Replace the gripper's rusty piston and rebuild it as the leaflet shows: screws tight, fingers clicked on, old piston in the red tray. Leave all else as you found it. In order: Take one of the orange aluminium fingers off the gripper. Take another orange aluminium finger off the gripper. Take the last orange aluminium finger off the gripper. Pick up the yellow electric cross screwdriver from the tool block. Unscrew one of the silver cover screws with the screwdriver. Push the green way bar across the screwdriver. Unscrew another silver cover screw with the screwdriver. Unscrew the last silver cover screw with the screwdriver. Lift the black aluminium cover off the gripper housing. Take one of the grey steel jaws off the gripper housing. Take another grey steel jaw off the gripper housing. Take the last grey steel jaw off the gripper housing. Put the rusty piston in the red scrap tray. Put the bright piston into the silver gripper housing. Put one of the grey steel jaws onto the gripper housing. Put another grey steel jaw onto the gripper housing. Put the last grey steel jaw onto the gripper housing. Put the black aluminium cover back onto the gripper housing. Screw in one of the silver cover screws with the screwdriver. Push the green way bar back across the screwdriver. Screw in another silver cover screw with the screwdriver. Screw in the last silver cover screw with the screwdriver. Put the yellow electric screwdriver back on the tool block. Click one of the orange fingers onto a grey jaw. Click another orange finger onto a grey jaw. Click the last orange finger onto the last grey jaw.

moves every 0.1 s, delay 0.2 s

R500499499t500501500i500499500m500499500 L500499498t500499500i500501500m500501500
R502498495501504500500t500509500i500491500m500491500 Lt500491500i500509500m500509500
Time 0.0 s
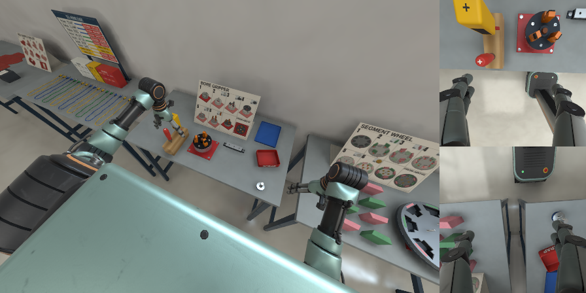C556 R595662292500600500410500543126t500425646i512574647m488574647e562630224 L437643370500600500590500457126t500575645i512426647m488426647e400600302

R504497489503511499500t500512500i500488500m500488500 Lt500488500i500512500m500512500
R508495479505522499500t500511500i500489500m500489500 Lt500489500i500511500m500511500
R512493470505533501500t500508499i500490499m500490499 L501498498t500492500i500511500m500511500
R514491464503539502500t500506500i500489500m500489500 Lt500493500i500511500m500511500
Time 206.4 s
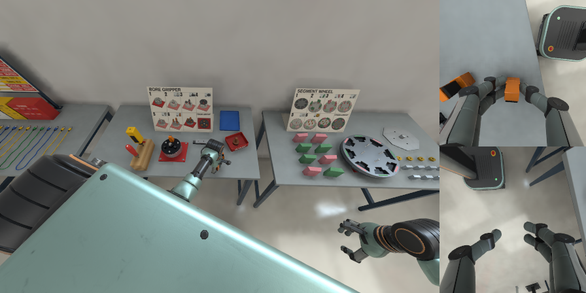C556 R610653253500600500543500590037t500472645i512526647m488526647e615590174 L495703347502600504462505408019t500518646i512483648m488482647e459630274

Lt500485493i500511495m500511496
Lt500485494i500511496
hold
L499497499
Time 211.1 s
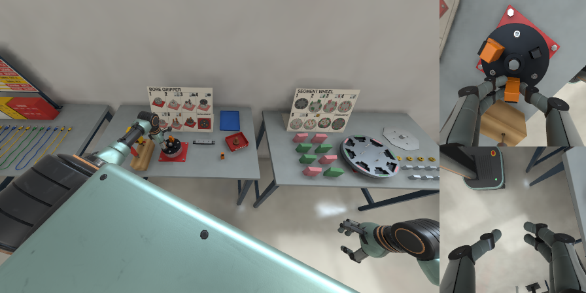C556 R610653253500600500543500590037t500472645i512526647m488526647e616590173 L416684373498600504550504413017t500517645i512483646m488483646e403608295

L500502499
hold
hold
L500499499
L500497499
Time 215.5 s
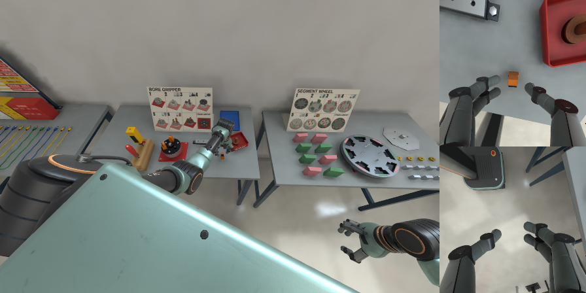C556 R610653253500600500543500590037t500472645i512526647m488526647e615589173 L504694367495600499599505514037t500527645i512473647m488474646e470619298

L499515499t500498500i500502500m500502500
L499507499t500493498i500506499m500505499
Lt500502501i500499501m500499501
Lt500503501
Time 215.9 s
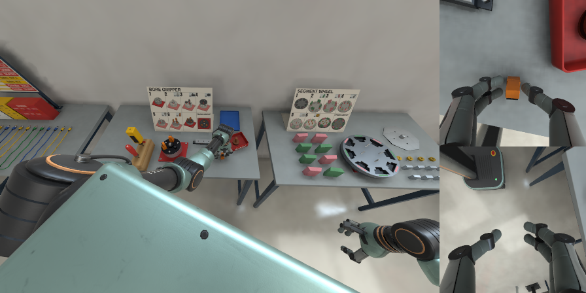C556 R610653253500600500543500590037t500472645i512526647m488526647e615589173 L504703366495600499599505514029t500523644i512477646m488477646e471618300

Lm500498501
hold
hold
L498500500
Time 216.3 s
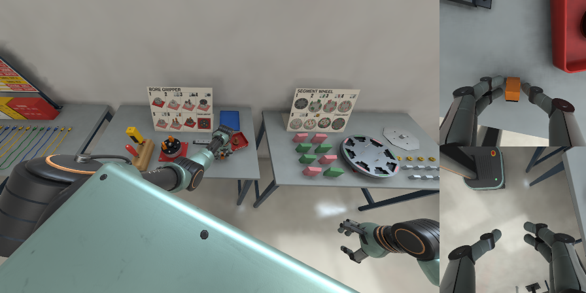C556 R610653253500600500543500590037t500472645i512526647m488526647e615589173 L504703366495600499599505514031t500525645i512477647m488476647e471618300

hold
L499499500
hold
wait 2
Lt500495500i500505500m500505500
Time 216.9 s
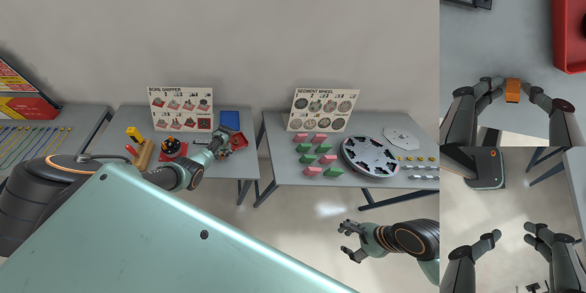C556 R610653253500600500543500590037t500472645i512526647m488526647e615589173 L504703367495600499599505514031t500525645i512476647m488476647e471617301

hold
Lt500495500i500505500m500505500
Lt500495500i500505500m500505500
Lt500495500i500505500m500505500
Lt500501500i500505500m500506500
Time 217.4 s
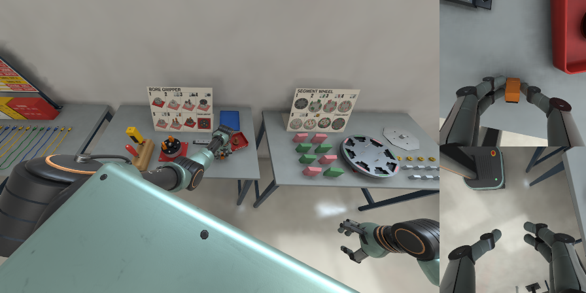C556 R610653253500600500543500590037t500472645i512526647m488526647e615589173 L504703367495600499599505514021t500519645i512482647m488481647e471617301

Lt500497499i500503499m500503499
Lt500490496i500506497m500507497
Lt500483494i500509496m500509496
Lt500484493i500510496m500510496
Lt500484494i500511496m500511496
Lt500485494i500512496
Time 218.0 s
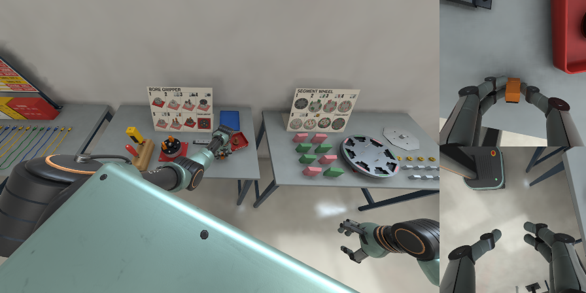C556 R610653253500600500543500590037t500472645i512526647m488526647e615589173 L504703366495600499599505514017t500518645i512484646m488484647e471617301

L499496500
L499492499
L495489499500499500500
L488490500500496500500
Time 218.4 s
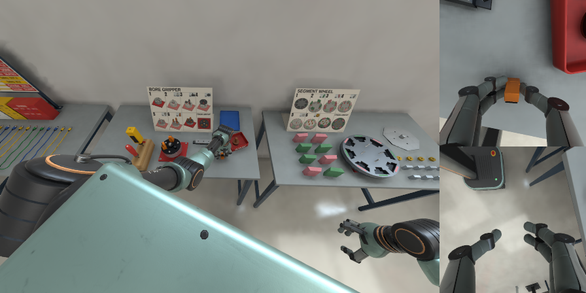C556 R610653253500600500543500590037t500472645i512526647m488526647e615589173 L504702367496600500599505514017t500517645i512484646m488484647e471618300

L477488502500492500500
L464484503500488500500
L454482503500485499500
L449481504500483499500
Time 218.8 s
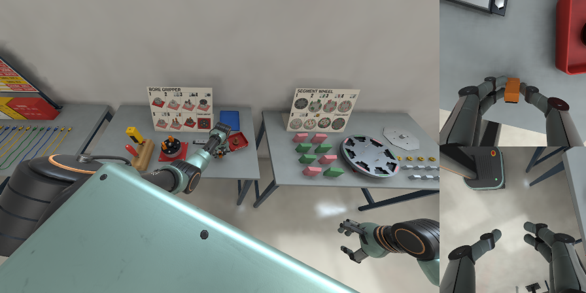C556 R610653253499600500543500590037t500472645i512526647m488526647e615589173 L497697367495600499597505522017t500517645i512484646m488484647e464621297

L446480505500482500500
L448480504500482500500
L448480504499482500500
L448481504499482500500
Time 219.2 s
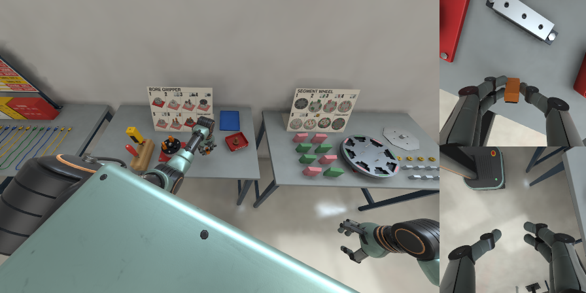C556 R610653253500600500543500590037t500472645i512526647m488526647e615589173 L476689369496600499588504547017t500517645i512484646m488484647e446624296

L447480505500481500500
L447480504500481500500
L449482504500482500500
L451486504499483500500
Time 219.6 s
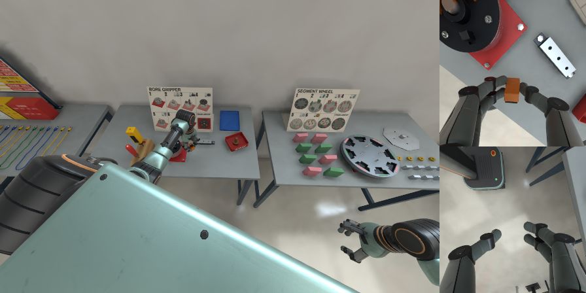C556 R610653253500600500543500590037t500472645i512526647m488526647e615590173 L453680371497600498572504569017t500517645i512484646m488484647e426619298

L461491503499487500500
L473496502500491500500
L485501501500495500500
L494507499
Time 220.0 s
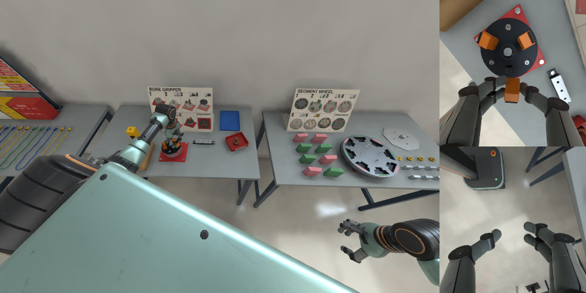C556 R610653253500600500543500590037t500472645i512526647m488526647e616590173 L435676373498600496555504584017t500517645i512484646m488484647e413613299

L499509499
hold
hold
hold
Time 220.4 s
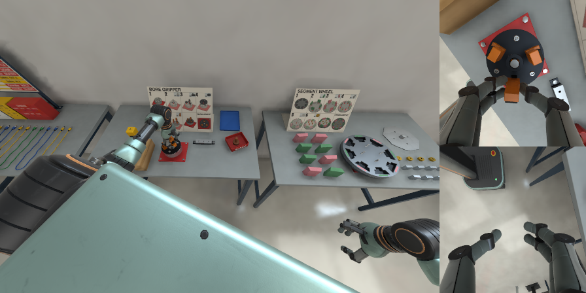C556 R610653253500600500543500590037t500472645i512526647m488526647e615590173 L432678373498600496552505585017t500517645i512484646m488484647e413613299

hold
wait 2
L500499498
hold
hold
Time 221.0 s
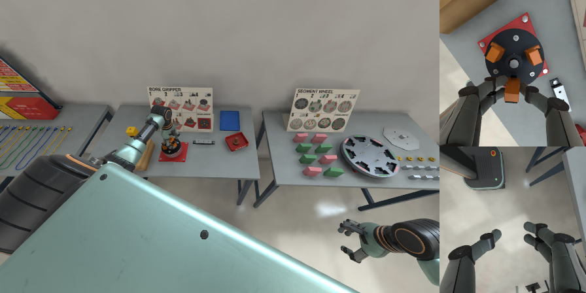C556 R610653253500600500543500590037t500472645i512526647m488526647e615590173 L432678373498600496552504585017t500517645i512484646m488484647e413613299

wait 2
L500501499500500501500
L500503498
L500504498
L500505499
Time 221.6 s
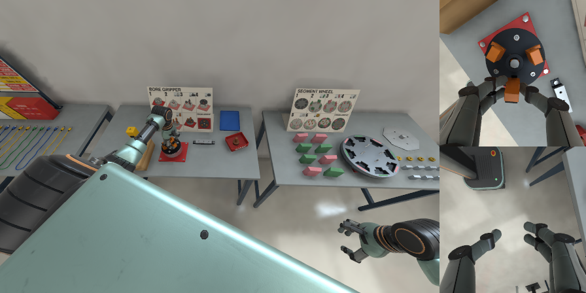C556 R610653253500600500543500590037t500472645i512526647m488526647e615590173 L432679373497600496552505585017t500517645i512484646m488484647e414613299

L500505499
L500504499
L500505498
L499505499
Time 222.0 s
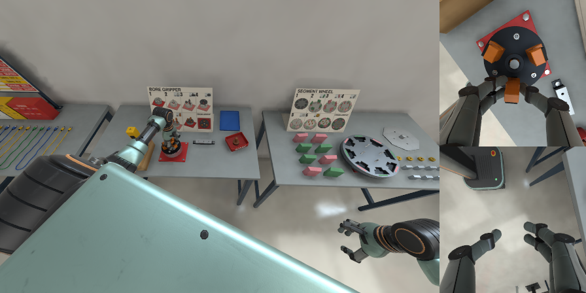C556 R610653253500600500543500590037t500472645i512526647m488526647e615590173 L432682373497600496552505585017t500517645i512484646m488484647e415614299

L499505499
L500505499
L500504499
hold
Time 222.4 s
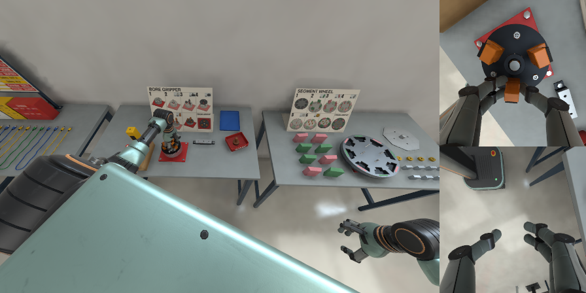C556 R610653253500600500543500590037t500472645i512526647m488526647e615590173 L432684373497600496552505585017t500517645i512484646m488484647e416615299

hold
hold
L499499499
L499497499
L499497499
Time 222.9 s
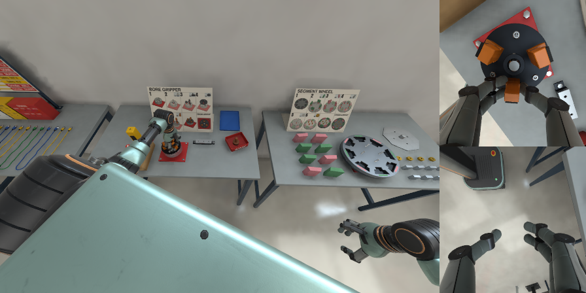C556 R610653253500600500543500590037t500472645i512526647m488526647e615590174 L432684373497600496552505585017t500517645i512484646m488484647e416615299

hold
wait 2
Lt500493497i500506498m500506498
L500499499t500499500i500500501m500500501
Lt500501500i500498500m500498500
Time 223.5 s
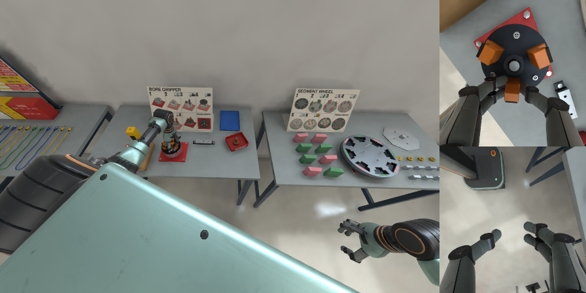C556 R610653253500600500543500590037t500472645i512526647m488526647e616590173 L432684373497600496552505585018t500518645i512483647m488483647e416615298

L500496499t500502500i500497500m500497500
L500488498t500503499i500496499m500496499
L500481499t500508500i500492500m500492500
L499479499500501500500t500516500i500485500m500485500
L499480497500503500500t500517500i500484500m500483500
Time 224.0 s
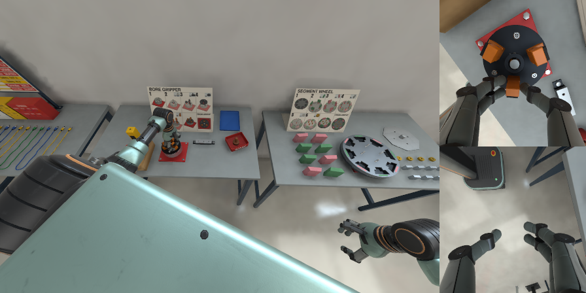C556 R610653253500600500543500590037t500472645i512526647m488526647e615590173 L432680373497600496552505585027t500522645i512478647m488478647e414614299

L501478493500510499500t500512500
L503477490500519499500
L505480484499531499500m500498500
L506486479499540498500
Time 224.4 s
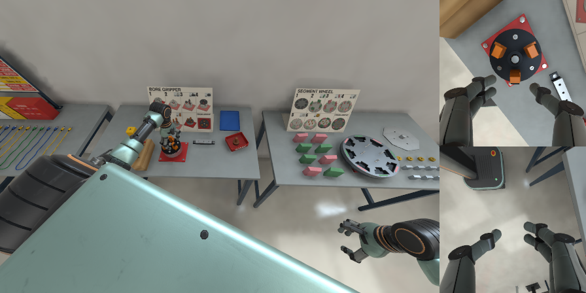C556 R610653253500600500543500590037t500472645i512526647m488526647e615590173 L433670371497600497565504576058t500538645i512463647m488463647e408611297

L507489478499544498500i500499500
L507490477499545498500
L507490477499546498500
L508491477499547498500
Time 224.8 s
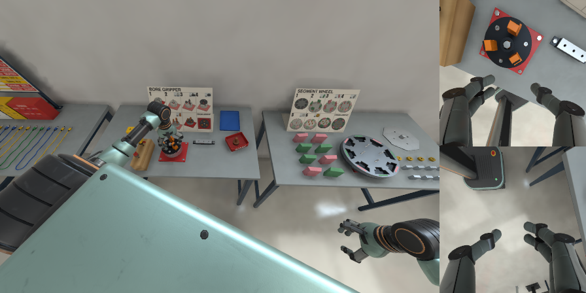C556 R610653253500600500543500590037t500472645i512526647m488526647e615590174 L436665362497600498597503522060t500539645i512462647m488462647e401609293

L507491477499545498500
L507491476499545498500
L507490477500546498500
L507490477500546498500
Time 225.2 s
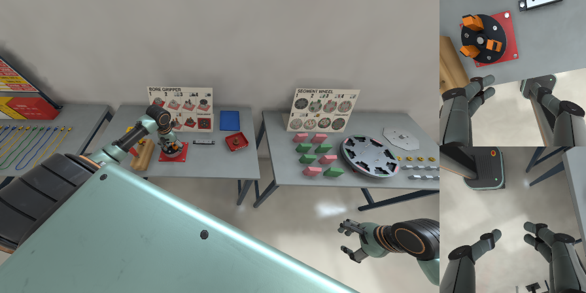C556 R610653253500600500543500590037t500472645i512526647m488526647e615590174 L440661352498600498589501454060t500539645i512462647m488462647e395605288

L507491477499546499500
L507491477499546499500
L508490476500546499500
L507490477500546499500
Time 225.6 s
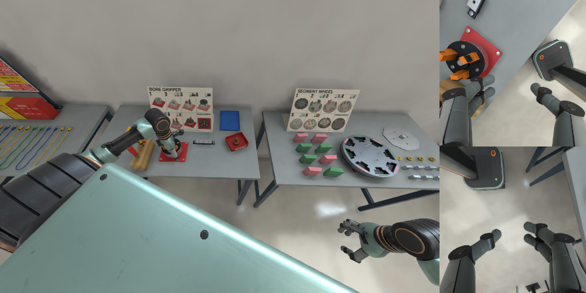C556 R610653253500600500543500590037t500472645i512526647m488526647e615590174 L443658343499600499539499408060t500539645i512462647m488462647e389599286

L507491478500543499500
L506492480500539499500
L505494484500531499500
L503496490500520500500
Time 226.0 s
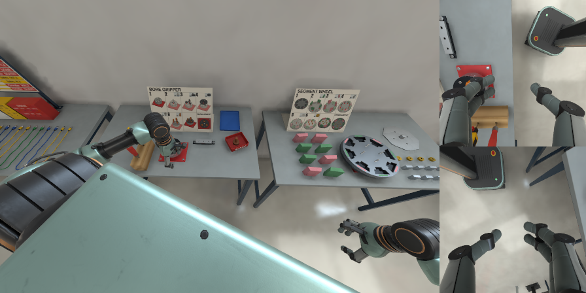C556 R610653253500600500543500590037t500472645i512526647m488526647e615590174 L446654333500600500475500403060t500539645i512462647m488462647e383592285

L501497494500510500500
hold
hold
hold
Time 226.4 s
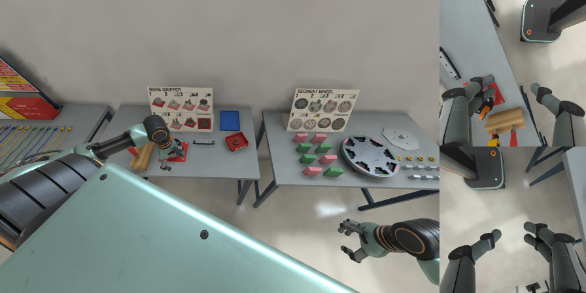C556 R610653253500600500543500590037t500472645i512526647m488526647e615590174 L447653331500600500457500410060t500539645i512462647m488462647e382590285

hold
hold
hold
hold
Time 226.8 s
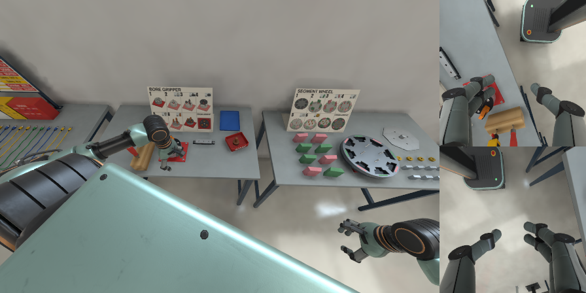C556 R610653253500600500543500590037t500472645i512526647m488526647e615590174 L447653331500600500457500410060t500539645i512462647m488462647e382590285

hold
hold
hold
hold
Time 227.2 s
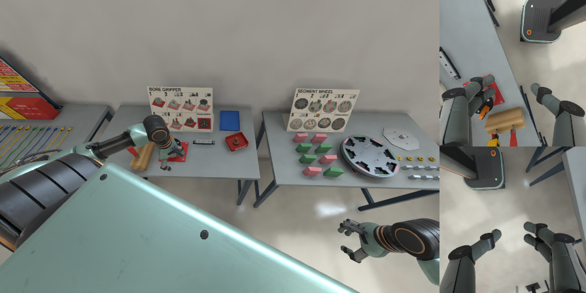C556 R610653253500600500543500590037t500472645i512526647m488526647e615590174 L447653331500600500457500410060t500539645i512462647m488462647e382590285

done
